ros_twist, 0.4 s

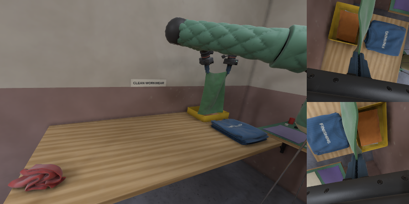R 808 -210 482, 7 0 -100, 100 -1 7, 3. L 809 33 482, 7 -43 -90, -100 -2 -7, 3. Base. Camera -83 925 531, 87 -40 -28, -40 -91 7

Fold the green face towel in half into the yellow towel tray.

right_twist: {linear: {x: 0.042, y: -0.133, z: -0.004}, angular: {x: 0.01, y: -0.02, z: 0.00}}
right_gripper: {position: 0.002}
left_twist: {linear: {x: 0.041, y: -0.128, z: -0.006}, angular: {x: 0.01, y: -0.01, z: 0.02}}
left_gripper: {position: 0.002}
cmd_vel: {linear: {x: 0.000, y: 0.000}, angular: {z: 0.000}}
